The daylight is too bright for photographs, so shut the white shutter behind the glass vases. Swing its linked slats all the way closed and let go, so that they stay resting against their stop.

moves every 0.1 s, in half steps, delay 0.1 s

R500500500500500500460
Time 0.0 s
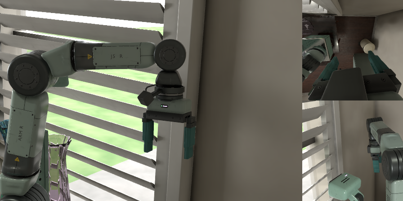C514 R514592477503599490588493453094e433550491

R495496515506500496460
R484490539515502493460
R473484558524504487460
R468480567526504486460
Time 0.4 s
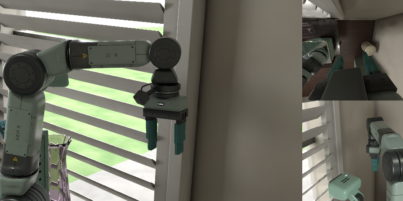C514 R511591484508600499587493451047e427549491

R467478571527504484460
R465478575529504485468
R464476579531504483500
R462476580532504481500
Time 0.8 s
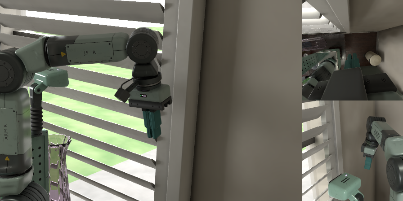C514 R504586499519596518585493447000e414549493

R462474580532504481500
R462474580532504481500
R463472582534504482500
R464472580531504483500
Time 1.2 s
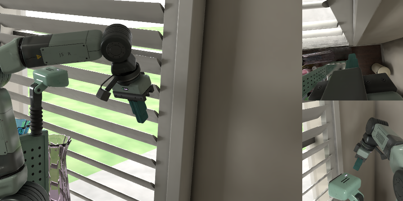C514 R497581516533586538582494443000e399552494

R465472581531504483500
R469474578531504483500
R471476577531504483500
R474476574529504485500
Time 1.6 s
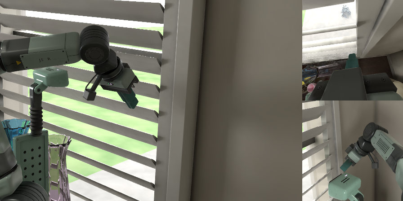C514 R490575532544571555580497440000e386556494

R478476571527504484500
R481478566524504485500
R486484546518502489500
R492492523
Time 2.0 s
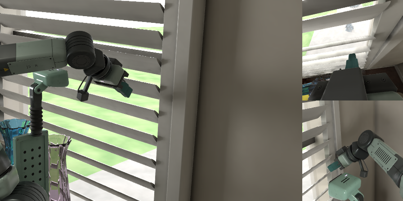C514 R486571545552557564578500437000e379560493

hold
hold
R504498501
R512494513
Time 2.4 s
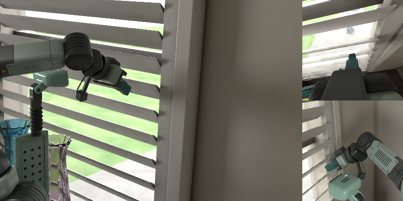C514 R486571546552556565578500438000e379560493

R523486525
R524482528
R518478521
R513482517
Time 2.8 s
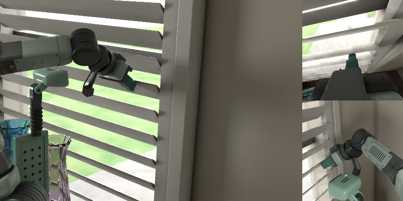C514 R490567551552556565578500438000e384558494

R513486517
R512490515
R509494512
hold
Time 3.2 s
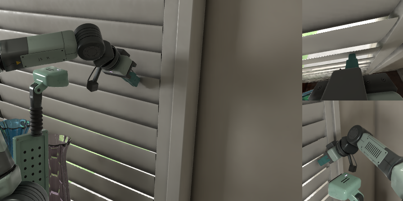C514 R492565553552556564578500438000e387556495

R504498506
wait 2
R493492491
R479486476503500499540
R463482455500500500540
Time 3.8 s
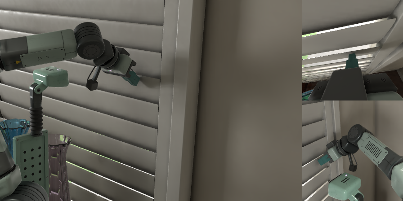C514 R490564551552556565578500438000e385557495

R454480444500500500540
R453476439500500500540
R458480445500500500540
R465484456500500500540
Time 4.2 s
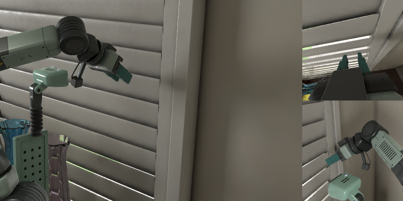C514 R481560540552556565578500437046e377561492

R473488467500500500540
R487492483500500500533
R496498494
hold
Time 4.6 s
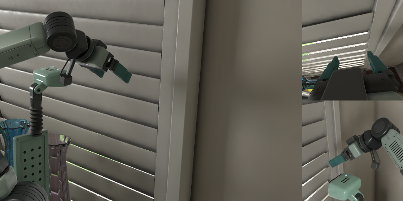C514 R478558535552555565578500437094e375562492

hold
hold
hold
hold
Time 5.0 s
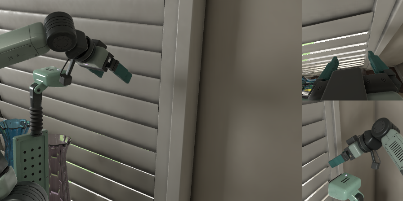C514 R478558535552556565578500437094e375562491

hold
hold
hold
hold
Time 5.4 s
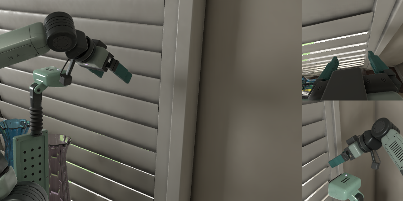C514 R478558535552556565578500437094e375562492

done
